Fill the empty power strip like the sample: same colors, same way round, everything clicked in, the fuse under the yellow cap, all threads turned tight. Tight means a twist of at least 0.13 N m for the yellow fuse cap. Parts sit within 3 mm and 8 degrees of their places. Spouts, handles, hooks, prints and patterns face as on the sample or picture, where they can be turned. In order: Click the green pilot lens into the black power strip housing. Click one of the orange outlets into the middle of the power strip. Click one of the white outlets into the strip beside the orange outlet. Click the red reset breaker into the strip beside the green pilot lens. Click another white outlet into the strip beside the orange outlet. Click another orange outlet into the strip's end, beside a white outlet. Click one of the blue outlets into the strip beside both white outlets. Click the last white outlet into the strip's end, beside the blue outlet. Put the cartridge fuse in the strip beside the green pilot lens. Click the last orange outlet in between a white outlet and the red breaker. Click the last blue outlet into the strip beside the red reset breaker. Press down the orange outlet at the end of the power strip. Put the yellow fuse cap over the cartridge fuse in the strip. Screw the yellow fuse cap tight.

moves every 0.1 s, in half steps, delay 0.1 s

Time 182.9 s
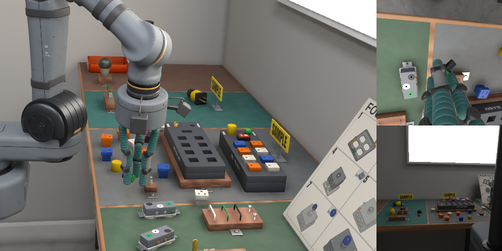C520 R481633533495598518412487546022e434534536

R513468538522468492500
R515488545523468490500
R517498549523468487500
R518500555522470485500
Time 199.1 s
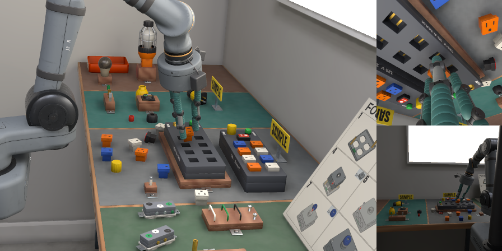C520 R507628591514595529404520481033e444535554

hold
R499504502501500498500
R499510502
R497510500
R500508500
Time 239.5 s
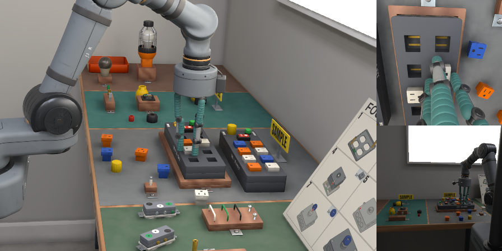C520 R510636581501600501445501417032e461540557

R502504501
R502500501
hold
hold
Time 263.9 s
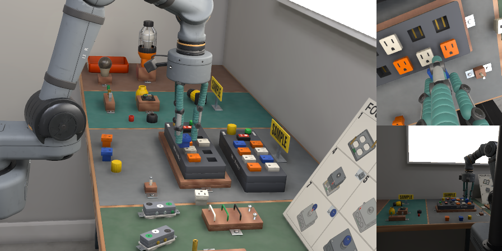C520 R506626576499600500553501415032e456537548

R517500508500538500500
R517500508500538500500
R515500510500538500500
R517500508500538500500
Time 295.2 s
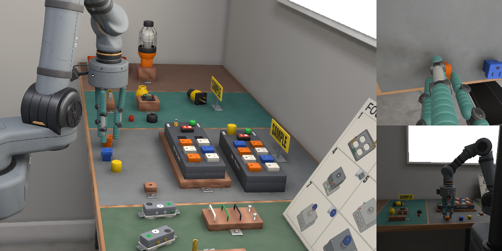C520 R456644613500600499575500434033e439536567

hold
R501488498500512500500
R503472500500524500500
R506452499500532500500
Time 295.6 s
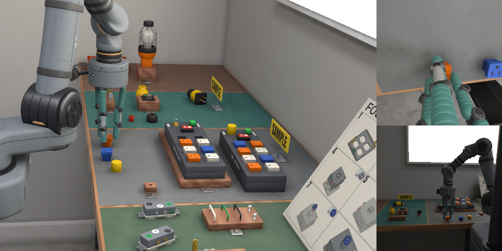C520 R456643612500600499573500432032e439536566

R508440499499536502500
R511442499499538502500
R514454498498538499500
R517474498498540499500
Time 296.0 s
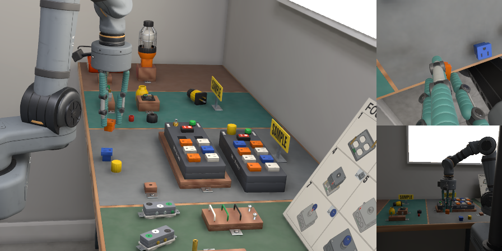C520 R458631612499600500553500415032e437535562

R520490498500540500500
R525498497500538500500
R527500495500538500500
R528500497500538500500
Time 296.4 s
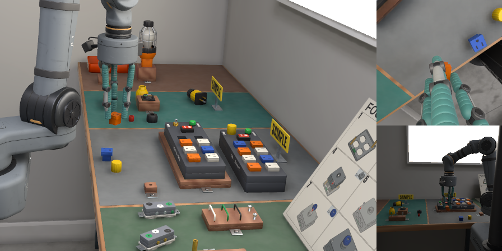C520 R462628612499600499526500403032e438535562

R531500496500538500500
R535502494498538499500
R538502494500538497500
R539500495501538498500
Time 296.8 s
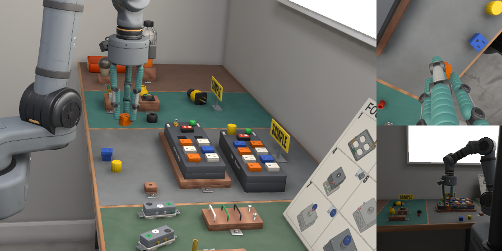C520 R469628611499600499497499400032e440535563

R539500495500538500500
R542500495500540500500
R542500495501538498500
R541500494501538498500
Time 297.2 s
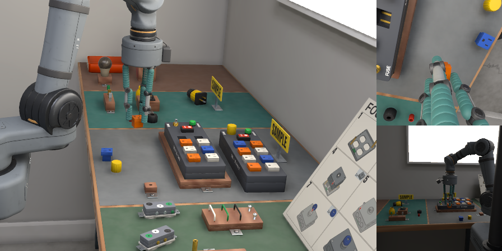C520 R477628610499600499468499405032e444536565

R539500495498538499500
R539500495498538499500
R539500495500538500500
R541500494501540498500
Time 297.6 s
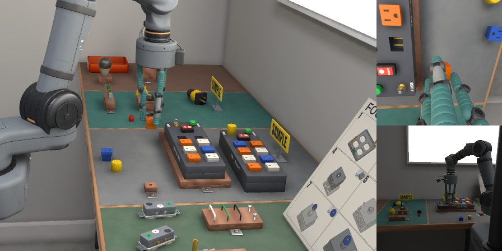C520 R486628609499600499442499419032e448538567

R542500495501540498500
R542500495500538500500
R541500494500538500500
R541500494500538497500
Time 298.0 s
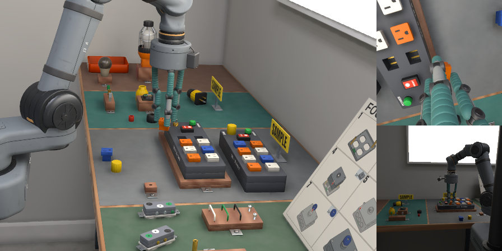C520 R495628608499600500420499440032e453539569

R539500495500538497500
R538500497500538500500
R538500497500538500500
R535500494500538500500
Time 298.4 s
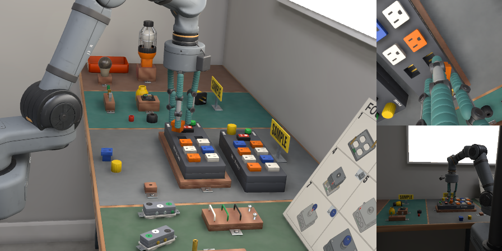C520 R504628606499600500406499465032e458542571

R531500496500538500500
R528498497501538498500
R525500497500538497500
R521500496498538499500
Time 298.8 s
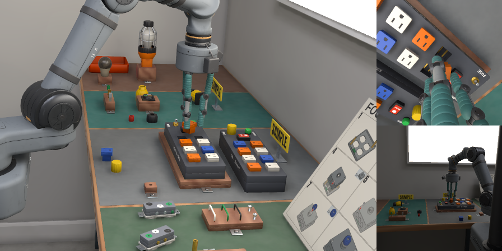C520 R511628605499600500400499494032e463544572

R520500498500538500500
R518502499500538500500
R514504498500538500500
R510506497500540500500
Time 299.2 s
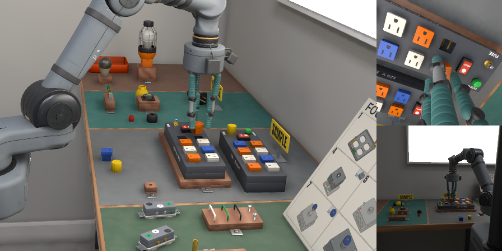C520 R515628605499600500403499523032e466546574

R508506499500538500500
R504504501500528500500
R502502501500518500500
R501502498500510500500
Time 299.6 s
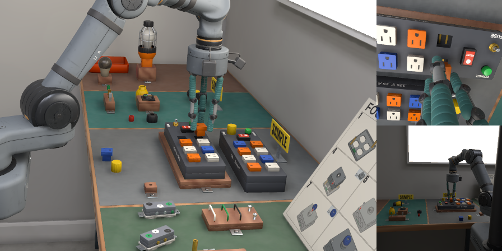C520 R517630605499600500412499548032e467547575

hold
R500500500
hold
R499500502
R499504502498502499500
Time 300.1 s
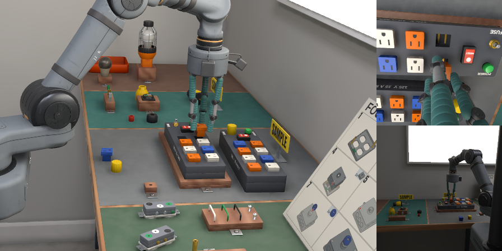C520 R517630605499600500415499552032e467547575

R496508502
R496512502
R499512502
R500514500
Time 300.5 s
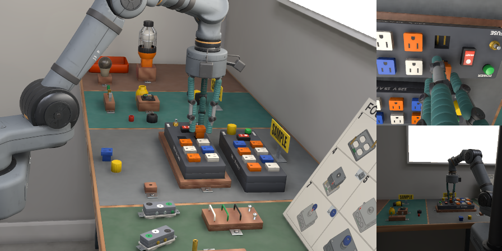C520 R517631605500600499415500553032e467547575

R500516500
R500518500
R500516500
R500508500
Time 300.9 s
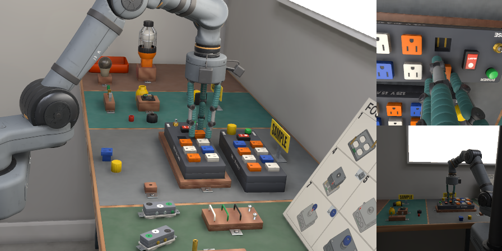C520 R516635605500600499415500553032e467548576

hold
R500502500
hold
R500504500500502500500
R500512500
R500524500
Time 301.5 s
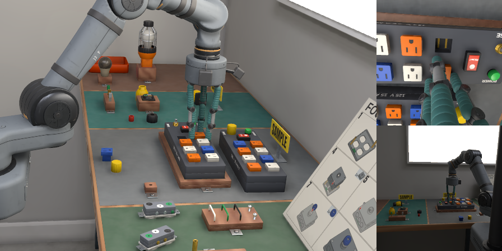C520 R516636605500600499415500553032e467548576

R500532500
R500540500
R502542501
R502540501
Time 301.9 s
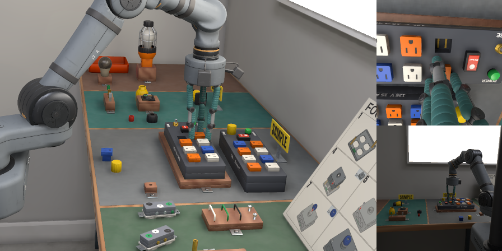C520 R516636605501600500415501553032e467548576

R500522500
R500502500
R500498500
hold
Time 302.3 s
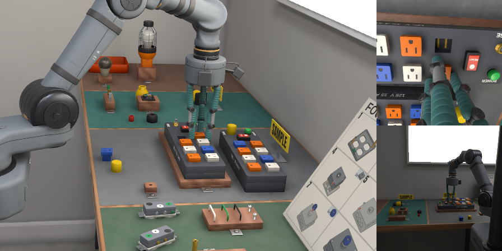C520 R516636605500600500415500553032e467547575

R500498500
hold
hold
R500498500499500502510
R500498500499500502508
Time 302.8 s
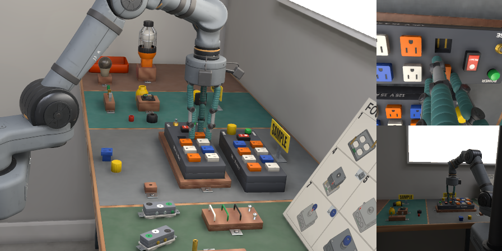C520 R517636605500600500415500553032e467547576

hold
hold
hold
hold
R500488500
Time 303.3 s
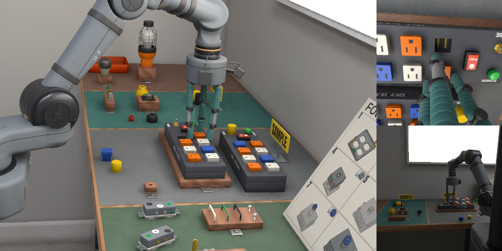C520 R517635605499600499415500553040e467548576

R498476499
R497476500
R497486500500500500468
R499500502
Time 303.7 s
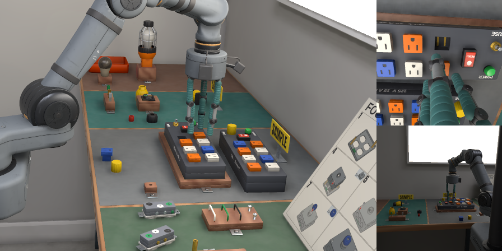C520 R516632605499600499415500553040e467547575

R497508500
R498512499
R500512500
R500512500
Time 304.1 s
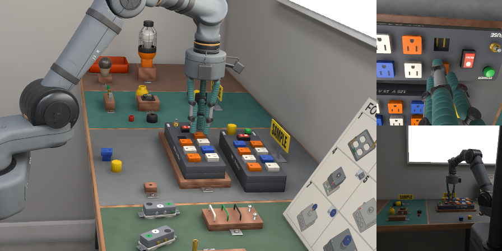C520 R516632605500600499415500553019e466547575

R500510500
hold
R500504500
hold
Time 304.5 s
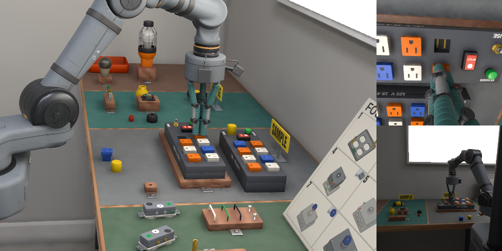C520 R516634605500600499415500553007e467547576

hold
R500516500
R500526500
R500534500
R502542501
R502544501
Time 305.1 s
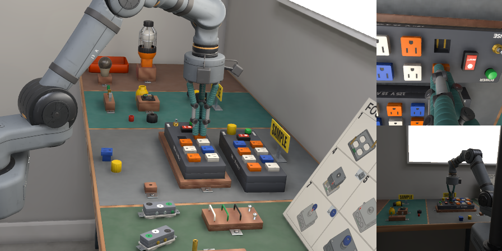C520 R516634605501600500415501553007e467547576

R502542501
R502526501
R500510500
R500506500
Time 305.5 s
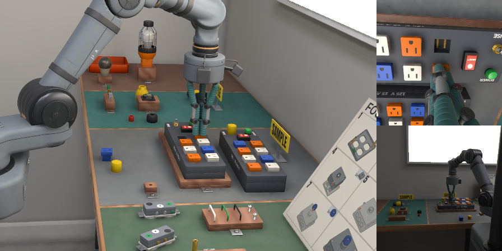C520 R516634605500600500415500553007e467547576

hold
hold
R500518500
R500528500
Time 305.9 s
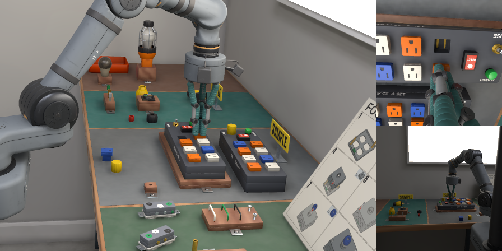C520 R516634605500600499415500553007e467547576

R502536501
R502544501
R502546501
hold
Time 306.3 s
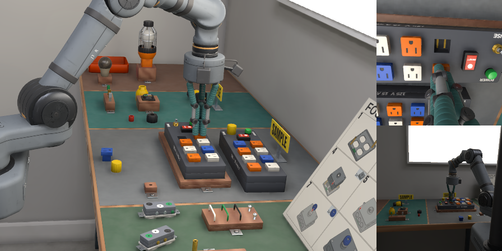C520 R516634605501600500415501553007e467547576

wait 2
R502548501
R502546501
R502528501
R500512500
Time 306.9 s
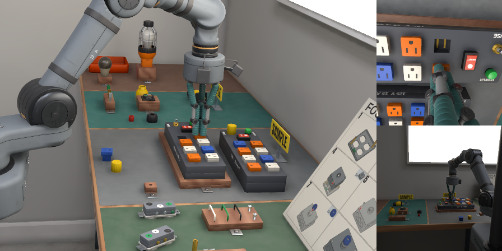C520 R516634605501600500415501553007e467547576

R500506500
hold
hold
R492500497500494500540
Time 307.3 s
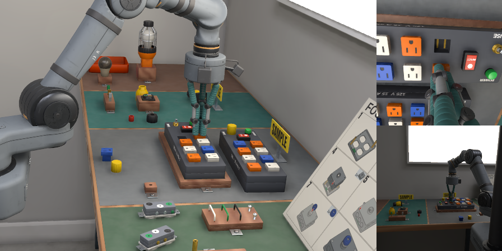C520 R516634605500600499415500553007e467547576

R481492495500488500540
R462484490500478500540
R444480487500468500536
R426488480500462500500
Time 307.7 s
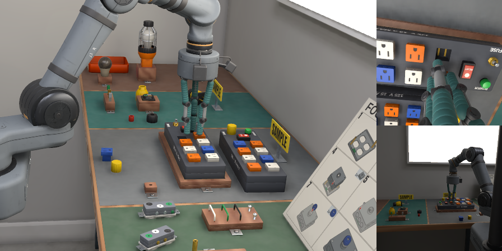C520 R510632603500600500409500542026e462544574

R412496476499460502500
R401500473499460502500
R399502474499462502500e428476456
R397506472499462502500e430482453
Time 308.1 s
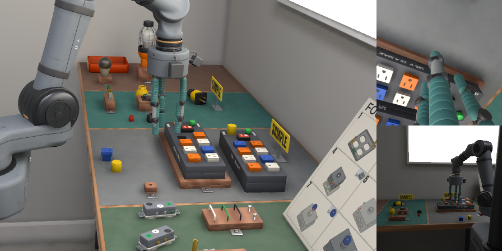C520 R491631598501600500401501514050e447537567

R398512471499462502500
R403522475499462502500
R410528478498462503500
R428530481498464503500
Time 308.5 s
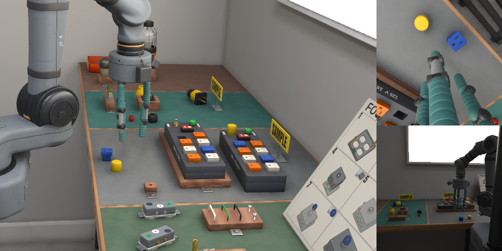C520 R469634592501600500401501485049e431534556

R444528487500468503500
R466522491500478503500
R484514495499488502500
R493506499
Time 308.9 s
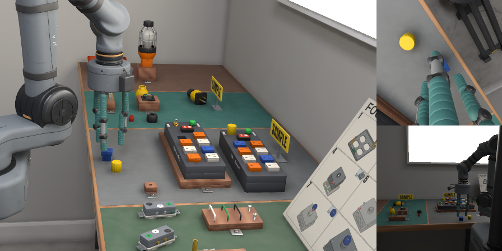C520 R459639589501600500406500465049e425534551

hold
hold
hold
R500508500500498503500
R500516500
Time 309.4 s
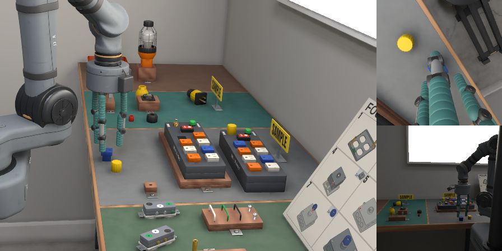C520 R458639590500600499407500464049e425534551

R501518498
R500514500
R500510500
R500508500
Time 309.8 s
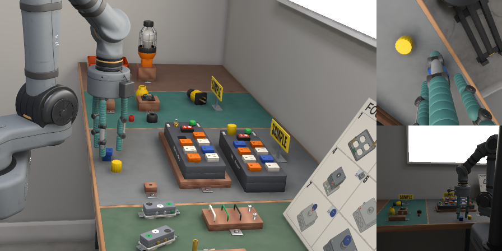C520 R458643590499600499407499463049e427534554

hold
R500502500
hold
R500500500500500500471
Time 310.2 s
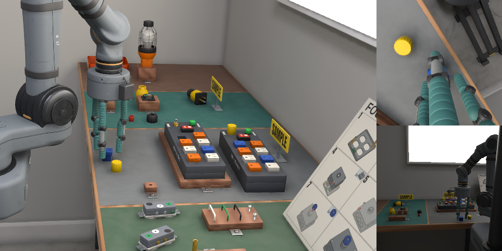C520 R458644590499600499407499463049e428534554

hold
hold
hold
hold
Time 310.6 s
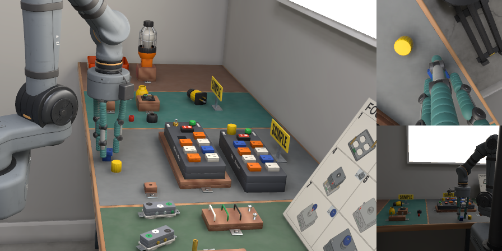C520 R458644590499600499407499463034e428534554

hold
hold
hold
hold
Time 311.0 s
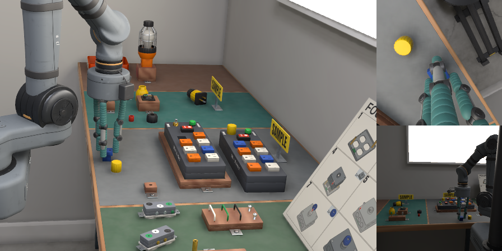C520 R458644590499600499407499463032e428534554

hold
R502488501500492500500
R503472500500482500500
R503454500500472500500
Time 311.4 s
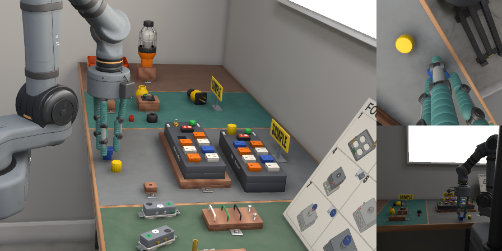C520 R459642590499600499409499459032e427534553

R504440501500464500500
R508442503499460502500
R509454502499460502500
R510474503499462502500
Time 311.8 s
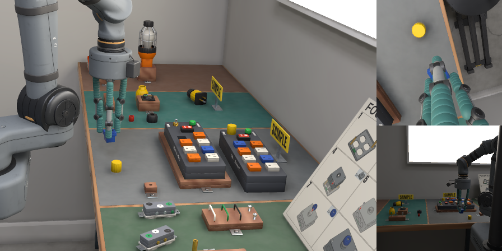C520 R460630590499600499423499436032e426535547

R512490504500462500500
R516500505500462500500
R519500505500460500500
R519500505500460500500
